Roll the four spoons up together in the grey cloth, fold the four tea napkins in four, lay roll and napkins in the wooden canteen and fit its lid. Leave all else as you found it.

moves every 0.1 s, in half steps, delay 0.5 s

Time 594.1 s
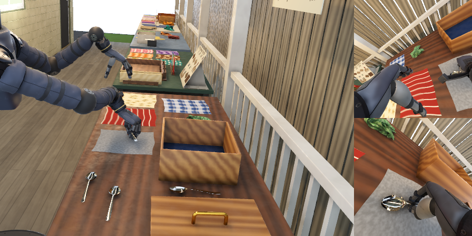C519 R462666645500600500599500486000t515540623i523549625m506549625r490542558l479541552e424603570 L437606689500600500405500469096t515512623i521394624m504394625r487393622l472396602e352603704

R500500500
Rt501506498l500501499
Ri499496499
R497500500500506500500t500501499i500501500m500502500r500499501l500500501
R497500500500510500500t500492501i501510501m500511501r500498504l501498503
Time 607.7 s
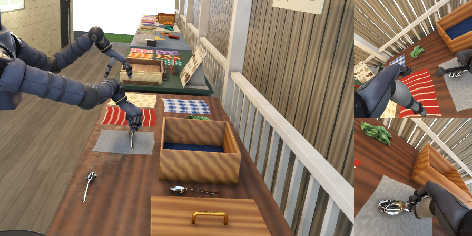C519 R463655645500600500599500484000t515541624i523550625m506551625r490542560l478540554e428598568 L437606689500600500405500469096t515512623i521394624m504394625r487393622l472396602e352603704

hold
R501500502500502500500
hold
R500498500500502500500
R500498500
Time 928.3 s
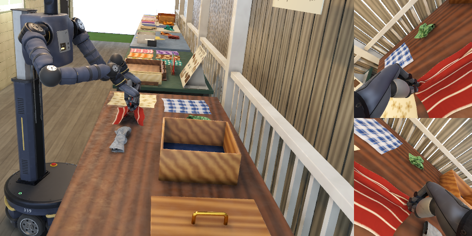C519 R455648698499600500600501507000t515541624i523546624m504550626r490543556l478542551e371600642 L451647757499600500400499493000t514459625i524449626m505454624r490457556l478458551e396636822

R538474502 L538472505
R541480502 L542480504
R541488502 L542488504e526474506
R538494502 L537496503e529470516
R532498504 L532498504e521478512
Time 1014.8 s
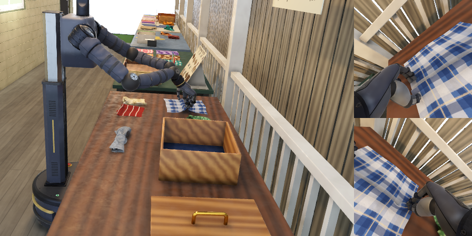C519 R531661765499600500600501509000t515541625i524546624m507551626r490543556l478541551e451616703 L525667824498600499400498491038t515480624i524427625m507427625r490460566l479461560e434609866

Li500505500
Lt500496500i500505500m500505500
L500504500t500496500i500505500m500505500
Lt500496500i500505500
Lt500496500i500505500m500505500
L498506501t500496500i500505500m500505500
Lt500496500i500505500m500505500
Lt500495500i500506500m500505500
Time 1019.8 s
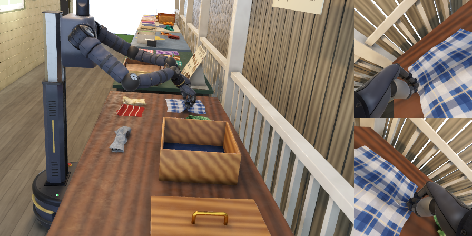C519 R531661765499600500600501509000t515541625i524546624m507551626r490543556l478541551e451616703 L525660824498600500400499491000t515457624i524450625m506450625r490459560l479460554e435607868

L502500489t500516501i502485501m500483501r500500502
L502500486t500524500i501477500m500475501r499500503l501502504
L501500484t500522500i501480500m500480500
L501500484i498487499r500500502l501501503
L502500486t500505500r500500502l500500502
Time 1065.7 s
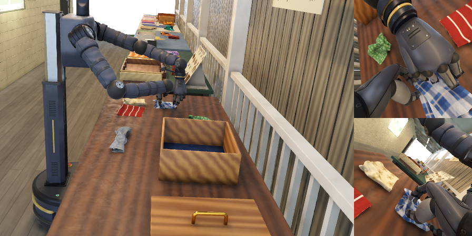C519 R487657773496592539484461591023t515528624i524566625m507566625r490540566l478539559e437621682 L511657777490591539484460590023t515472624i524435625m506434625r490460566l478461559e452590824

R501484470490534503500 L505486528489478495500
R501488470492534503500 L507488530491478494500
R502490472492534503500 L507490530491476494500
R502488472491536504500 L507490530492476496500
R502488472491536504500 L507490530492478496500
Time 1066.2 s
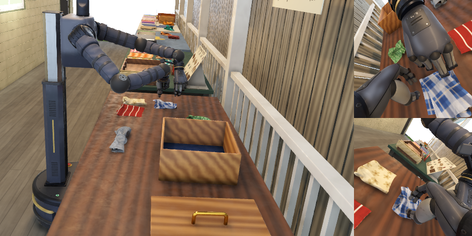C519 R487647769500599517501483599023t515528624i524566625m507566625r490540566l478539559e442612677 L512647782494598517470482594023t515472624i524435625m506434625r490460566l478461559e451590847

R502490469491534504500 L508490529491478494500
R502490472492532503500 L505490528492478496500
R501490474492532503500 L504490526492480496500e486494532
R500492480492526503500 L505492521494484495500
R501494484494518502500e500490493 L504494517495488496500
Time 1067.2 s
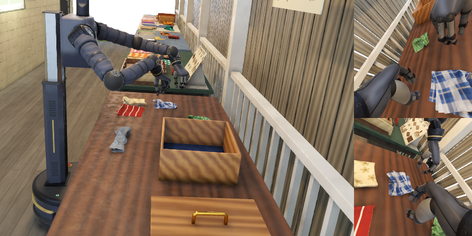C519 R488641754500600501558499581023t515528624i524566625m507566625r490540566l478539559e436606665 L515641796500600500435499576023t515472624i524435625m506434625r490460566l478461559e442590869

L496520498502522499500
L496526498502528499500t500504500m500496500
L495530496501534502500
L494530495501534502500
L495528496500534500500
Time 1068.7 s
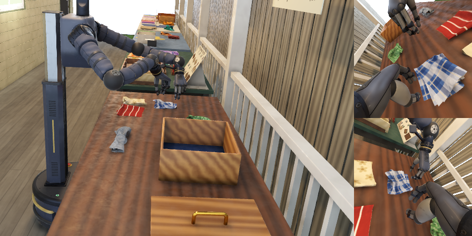C519 R488640753500600500561500579023t515528624i524566625m507566625r490540566l478539559e436605664 L513658796499600501489499599032t515477624i524430625m506429625r490460566l478461559e444598857

L498506501
L498502501
hold
hold
hold
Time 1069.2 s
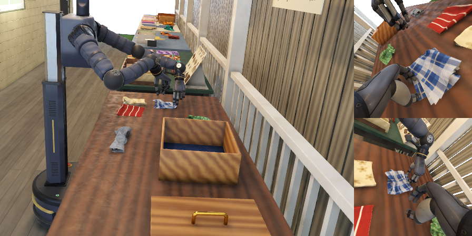C519 R488640753500600500561500579023t515528624i524566625m507566625r490540566l478539559e436605664 L512666795500600502498498600032t515477624i524430625m506429625r490460566l478461559e445602850

L500502500
L500506500
L500508500500502500500
L500508500
hold
L498510501i500499501
hold
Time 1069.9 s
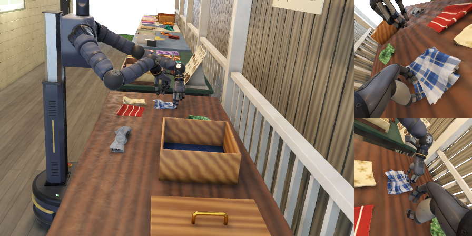C519 R488640753500600500561500579023t515528624i524566625m507566625r490540566l478539559e436605664 L512667796500600502498498600032t515477624i524430625m506429625r490460566l478461559e445602850

Lm501499501
L500510503m501499501
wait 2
Lt500494500i500504500m500505500
hold
Li500505500m500505500
Lt500495500i500505500m500505500
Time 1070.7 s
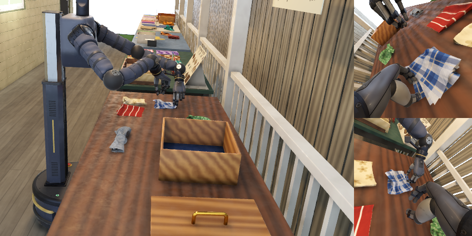C519 R488640752500600500561500579023t515528624i524566625m507566625r490540566l478539559e436605664 L512667795500600501499499600031t515477624i524431625m507430625r490460566l478461559e445603849

Lt500496500m500505500
Lt500496500i500505500m500505500
Lt500495500i500505500m500505500
Lt500495500m500505500
Lt500495500i500505500m500505500
Lt500495500i500505500m500505500
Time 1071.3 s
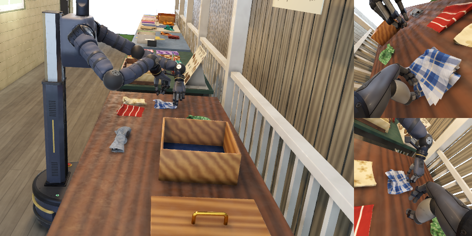C519 R488640752500600500561500579023t515528624i524566625m507566625r490540566l478539559e436605664 L512667795500600501499499600019t515470625i524436625m507437625r490460566l478461559e445603849

L500508503t500494500m500505500
Lt500494500i500505500m500505500
Lt500493500i500505500m500505500
L498510501t500492499i500506500m499506500
Lt500496499i500507499m499506499
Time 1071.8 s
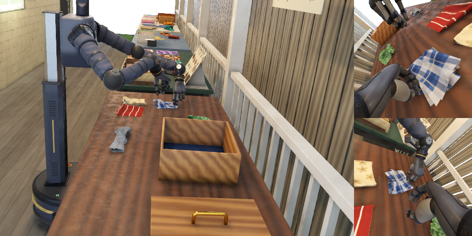C519 R488640752500600500561500579023t515528624i524566625m507566625r490540566l478539559e436605664 L512667795500600501499499600006t515464625i524442625m507444625r490460566l478461559e445603849

L500510503t500493498i499506499m499503499
Lt500485496i498506498m499506497r500500499
Lt501478493i497508497m499509495r500500497l501499498
Lt502474491i497510496m499511494l501499497
Lt502474491i497510496r500500497
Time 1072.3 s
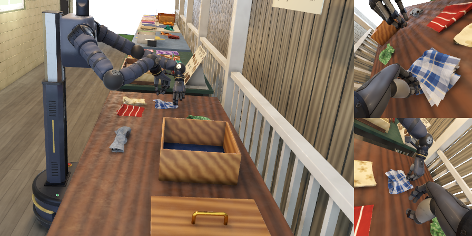C519 R488640752500600500561500579023t515528624i524566625m507566625r490540566l478539559e436605664 L512667795500600502499499600000t515463626i525446627m507449627r490460566l478461559e445602849

L500508500r500500497l501500498
Lr500500497l501500498
Lr500500497l500500498
Lr500500497l500500498
Ll500500498
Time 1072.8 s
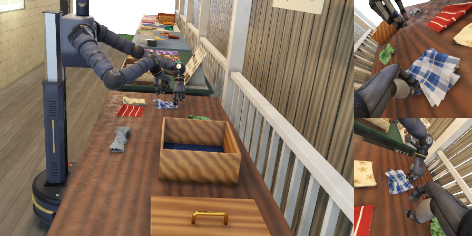C519 R488640753500600500561500579023t515528624i524566625m507566625r490540566l478539559e436605664 L512667796500600502499498600000t515463626i524449626m507450626r490460564l479461557e445602850

Lt502473491r500499497l500499498
Ll500499498
hold
Lt502472490i497508496m497512494r500499499l500499499
Lt503471490
L498510501m497511495r500498499l500499499
Lt503470490
hold
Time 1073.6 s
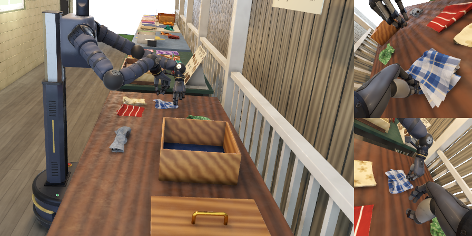C519 R488640752500600500561500579023t515528624i524566625m507566625r490540566l478539559e436605664 L512667795500600502499498600000t514464627i524452625m508450626r490459557l478459552e445602849

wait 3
L502504503
L504496502500498500500
L506488501
R500500500 L510478500498496501500
L514472500498492501500
L520470498500490500500
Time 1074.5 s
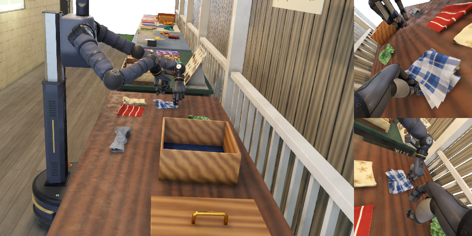C519 R488640752500600500561500579023t515528624i524566625m507566625r490540566l478539559e436605664 L512667795500600502499498600000t513465627i522453624m505452626r490457556l478458551e445603849

L523470498499490498500
L526470499497488500500
L526472499500488500500
L523472498500488500500
L522470499500486500500
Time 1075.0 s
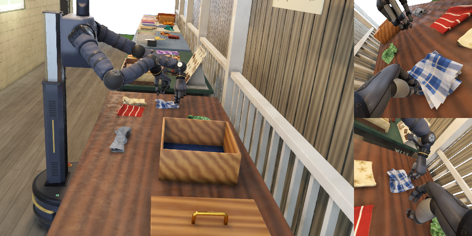C519 R488640753500600500561500579023t515528624i524566625m507566625r490540566l478539559e436605664 L514663796500600501495499600000t513465627i522454624m505452626r490457556l478458551e446601850

L522466499499486498500
L519466499499488498500
L514466500500488500500
L509468499500488500500
L507470500500490500500
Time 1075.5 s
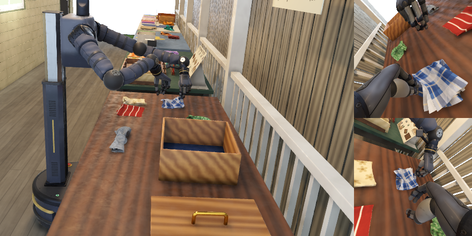C519 R488640752500600500561500579023t515528624i524566625m507566625r490540566l478539559e436605664 L521655795500600501484499599000t513465627i522454624m505452626r490457556l478458551e448596847

L506476501500492500500
L506480501500492500500
L503490500
hold
hold
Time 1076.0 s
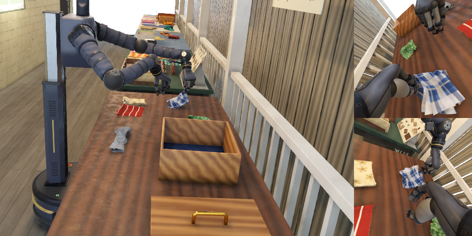C519 R488640752500600500561500579023t515528624i524566625m507566625r490540566l478539559e436605664 L526646795500600500472500596000t513465627i522454624m505452626r490457556l478458551e449592848

hold
hold
hold
hold
hold
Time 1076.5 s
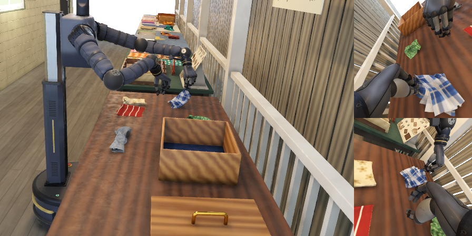C519 R488640752500600500561500579023t515528624i524566625m507566625r490540566l478539559e436605664 L527642795500600500467500594000t513465627i522454624m505452626r490457556l478458551e450590850

hold
L503492500500496500500e501492504
L507484503500492500500e500488507
L509476506500488500500e501486509
L512472506500486500500e501484509
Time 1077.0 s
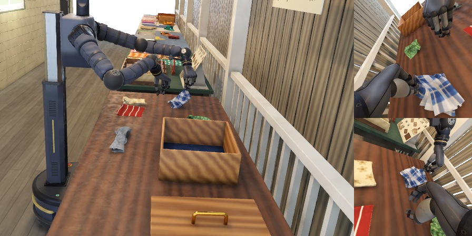C519 R488640752500600500561500579023t515528624i524566625m507566625r490540566l478539559e436605664 L527642795500600500467500594000t513465627i522454624m505452626r490457556l478458551e450591850

L515468507500482500500
L517464507500480500500
L519460509500478500500
L517458507500478500500
L516456508500478500500
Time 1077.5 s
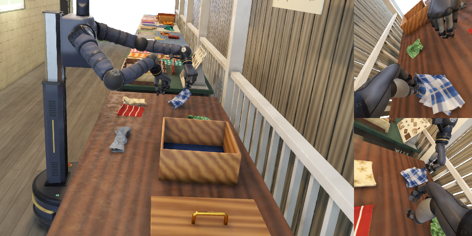C519 R488640752500600500561500579023t515528624i524566625m507566625r490540566l478539559e436605664 L528639795500600500462500592000t513465627i522454624m505452626r490457556l478458551e450588851

L514456510500478500500
L513456508500480500500
L511456509500480500500
L510458510502482499500
L509460509500484500500
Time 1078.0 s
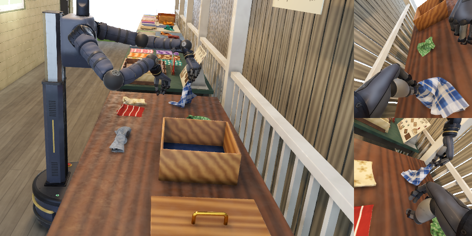C519 R488640752500600500561500579023t515528624i524566625m507566625r490540566l478539559e436605664 L533628797500600500445500583000t513465627i522454624m505452626r490457556l478458551e451583853

L507464507500484500500e501474504
L506468505500486500500e501472504
L505474504500490500500e498484501
L502482503500492500500e502492499
L501490502e500496500
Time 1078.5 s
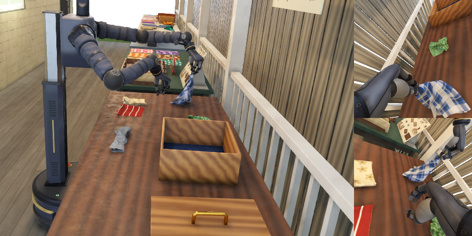C519 R488640752500600500561500579023t515528624i524566625m507566625r490540566l478539559e436605664 L536616800500600500429500571000t513465627i522454624m505452626r490457556l478458551e451576855

Le500498500
hold
hold
hold
hold
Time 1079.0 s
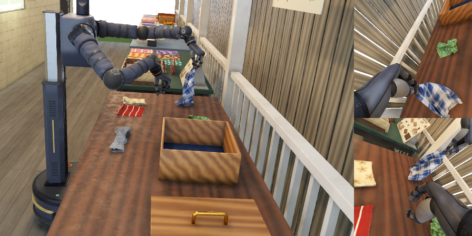C519 R488640752500600500561500579023t515528624i524566625m507566625r490540566l478539559e435604664 L538608801500600500421500562000t513465627i522454624m505452626r490457556l478458551e451571855

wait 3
L498492501500498500500
L497482502500496500500
L495474503500494500500
L493468505500494500500
L492462506500492500500
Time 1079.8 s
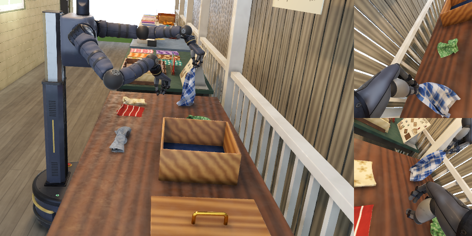C519 R488640752500600500561500579023t515528624i524566625m507566625r490540566l478539559e435604664 L538608801500600500421500562000t513465627i522454624m505452626r490457556l478458551e451571855

L490458507500490500500
L490452507500490500500
L489448508500490500500
L489446508500490500500e496466508
L489446508500490500500e496466505
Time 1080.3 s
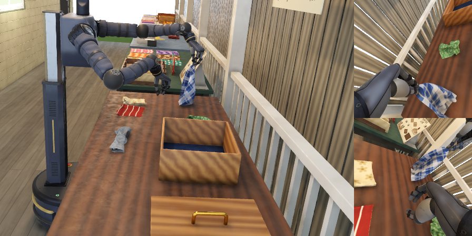C519 R488640752500600500561500579023t515528624i524566625m507566625r490540566l478539559e435604664 L537603802500600500419500559000t513465627i522454624m505452626r490457556l478458551e451568856

L490446507500490500500e495468503
L490448507500490500500e495468503
L490454507500490500500
L492460506500492500500
L493466505500494500500
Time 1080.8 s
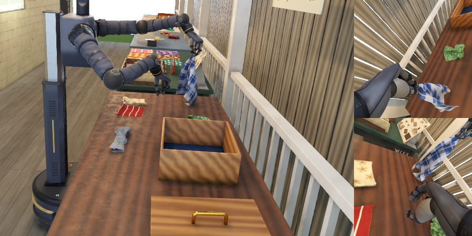C519 R488641752500600500561500579023t515528624i524566625m507566625r490540566l478539559e436605664 L535590804500600500414500551000t513465627i522454624m505452626r490457556l478458551e450561859

L495470503501494502500
L495478503501494502500
L496484501500496500500
L498490501
hold
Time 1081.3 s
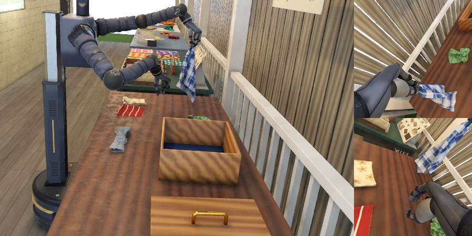C519 R488640752500600500561500579023t515528624i524566625m507566625r490540566l478539559e436605664 L532576806500600500409501542000t513465627i522454624m505452626r490457556l478458551e448554860

hold
hold
hold
hold
hold
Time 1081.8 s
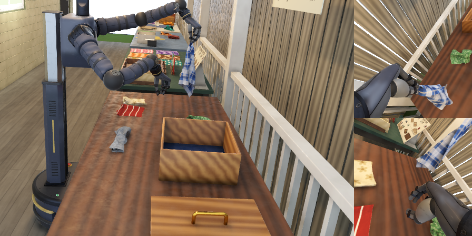C519 R488640752500600500561500579023t515528624i524566625m507566625r490540566l478539559e436605664 L531570807500600500408500539000t513465627i522454624m505452626r490457556l478458551e448551860

hold
hold
hold
hold
hold
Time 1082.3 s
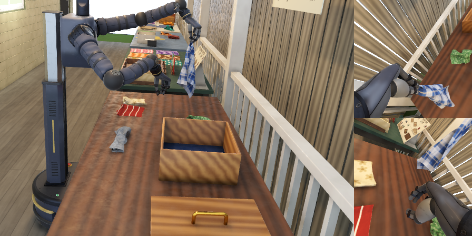C519 R488640752500600500561500579023t515528624i524566625m507566625r490540566l478539559e436605664 L531570807500600500408500539000t513465627i522454624m505452626r490457556l478458551e448551860

hold
hold
hold
hold
hold
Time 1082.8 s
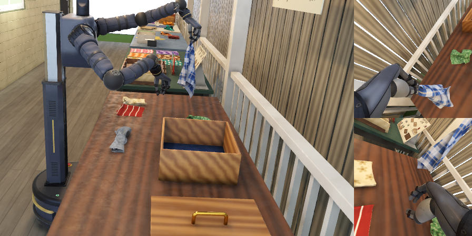C519 R488640752500600500561500579023t515528624i524566625m507566625r490540566l478539559e436605664 L531571807500600500408500539000t513465627i522454624m505452626r490457556l478458551e448551860

hold
hold
hold
hold
hold
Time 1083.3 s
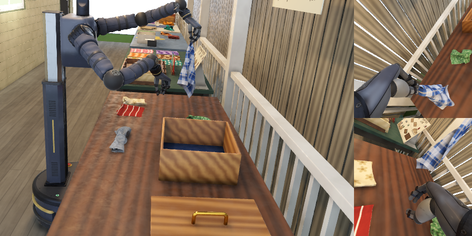C519 R488640752500600500561500579023t515528624i524566625m507566625r490540566l478539559e436605664 L531571807500600500408500539000t513465627i522454624m505452626r490457556l478458551e448551860

hold
hold
hold
hold
R511496502507504507500
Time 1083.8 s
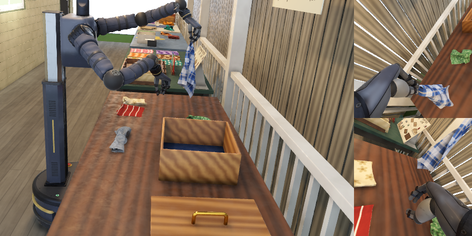C519 R488640752500600500561500579023t515528624i524566625m507566625r490540566l478539559e436605664 L531571807500600500408500539000t513465627i522454624m505452626r490457556l478458551e448551860

R522492504517510513500
R531490505522514516500
R533490506526516519500
R533490506526516519500
R533490506526516519500
